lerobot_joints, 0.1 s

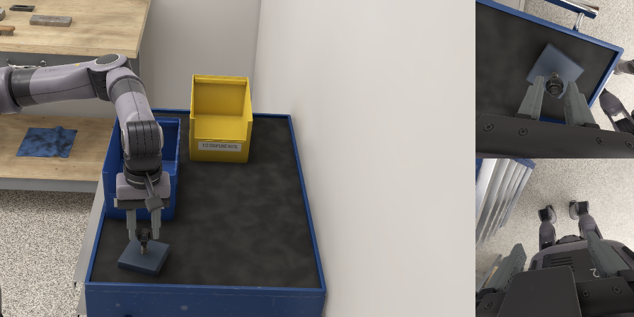R joints 129 0 -78 85 -51 102 -86, 275 50 244, 0 0 -100, 0 -100 0, 94. L joints 109 42 -103 74 -77 93 -7, 531 305 77, 1 0 -100, -61 -79 0, 33. Torso joints 371. Camera 1236 -267 858, -54 63 -55, 73 68 7
{"right_j1.pos": 128.7, "right_j2.pos": -0.4, "right_j3.pos": -77.9, "right_j4.pos": 85.2, "right_j5.pos": -51.4, "right_j6.pos": 102.1, "right_j7.pos": -85.8, "right_grip.pos": 100, "left_j1.pos": 108.7, "left_j2.pos": 42.1, "left_j3.pos": -102.7, "left_j4.pos": 74.0, "left_j5.pos": -76.7, "left_j6.pos": 93.4, "left_j7.pos": -7.0, "left_grip.pos": 35, "t1.pos": 370.9}

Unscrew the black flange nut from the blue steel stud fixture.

{"right_j1.pos": 128.7, "right_j2.pos": -0.4, "right_j3.pos": -77.9, "right_j4.pos": 85.2, "right_j5.pos": -51.4, "right_j6.pos": 102.2, "right_j7.pos": -85.9, "right_grip.pos": 100, "left_j1.pos": 108.0, "left_j2.pos": 42.3, "left_j3.pos": -101.5, "left_j4.pos": 74.2, "left_j5.pos": -77.4, "left_j6.pos": 93.8, "left_j7.pos": -36.0, "left_grip.pos": 35, "t1.pos": 370.7}
